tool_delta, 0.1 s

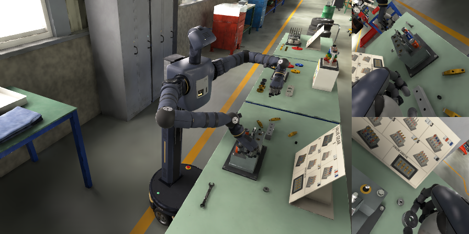R 377 812 956, 1 100 -1, 91 -1 -41, 14, tips 17 26 107, 17 67 108, 6 44 67, -10 41 59, -21 41 54. L 646 735 1480, 0 100 0, 47 0 88, 11, tips 18 -29 106, 17 -66 108, 7 -44 74, -9 -41 66, -21 -39 59. Base. Camera 1823, 1 53 85, 100 -3 0

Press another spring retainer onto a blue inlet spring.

R547484475501500527486t500502499i501495498m500501498r500501498l500500498 L500500500500500500501t500500500i499500500m500500500r500500500l500500500 B500500500
